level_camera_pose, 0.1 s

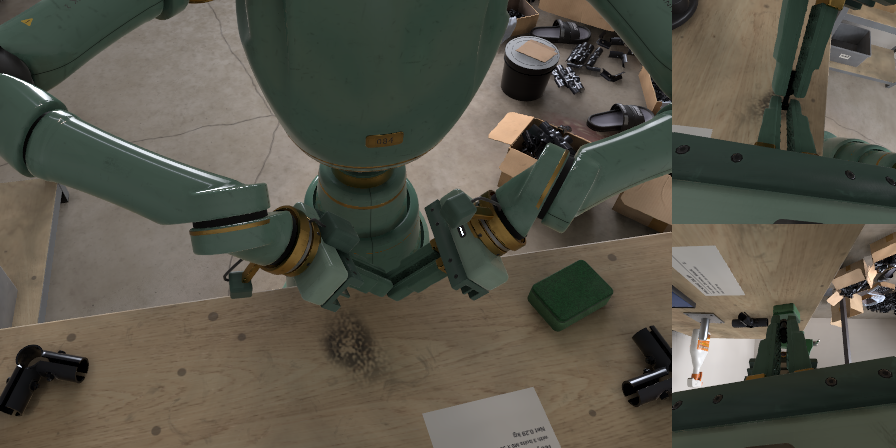R 42 608 390, 69 71 12, -34 17 93, 9. L 67 624 395, -74 66 -14, -17 1 98, 8. Camera 759, -1 79 61, 100 1 0
R510652348569571512466517593009 L517656349426566486483501598008

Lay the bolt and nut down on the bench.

R510652348569571512479504598024 L517656349426566486483501598000
